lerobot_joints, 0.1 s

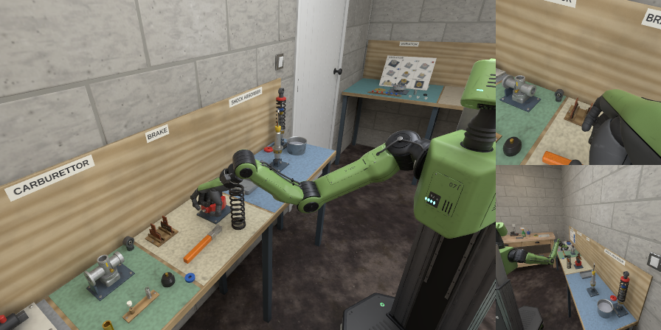R joints 51 24 83 -96 54, 675 -388 190, 31 16 -94, 49 -87 2, 27, tips 16 18 106, 16 76 107, 6 44 75, -10 40 66. Torso joints 577. Base. Camera 860 338 768, -38 -79 -48, -89 45 -3
{"j1.pos": 51.0, "j2.pos": 24.1, "j3.pos": 82.7, "j4.pos": -95.9, "j5.pos": 53.7, "grip.pos": 28, "thumb_x.pos": 15.8, "thumb_y.pos": 18.2, "thumb_z.pos": 106.1, "index_x.pos": 16.2, "index_y.pos": 75.7, "index_z.pos": 107.1, "middle_x.pos": 6.2, "middle_y.pos": 43.8, "middle_z.pos": 74.5, "ring_x.pos": -9.9, "ring_y.pos": 40.4, "ring_z.pos": 65.9, "t1.pos": 576.5, "forward.pos": 0.0, "left.pos": 0.0, "turn_left.pos": 0.0}

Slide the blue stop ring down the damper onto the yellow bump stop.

{"j1.pos": 50.3, "j2.pos": 21.4, "j3.pos": 73.3, "j4.pos": -84.3, "j5.pos": 52.5, "grip.pos": 28, "thumb_x.pos": 16.2, "thumb_y.pos": 17.4, "thumb_z.pos": 105.9, "index_x.pos": 16.2, "index_y.pos": 75.8, "index_z.pos": 107.2, "middle_x.pos": 6.2, "middle_y.pos": 43.8, "middle_z.pos": 74.6, "ring_x.pos": -9.9, "ring_y.pos": 40.4, "ring_z.pos": 66.5, "t1.pos": 576.5, "forward.pos": 0.0, "left.pos": 0.0, "turn_left.pos": 0.0}
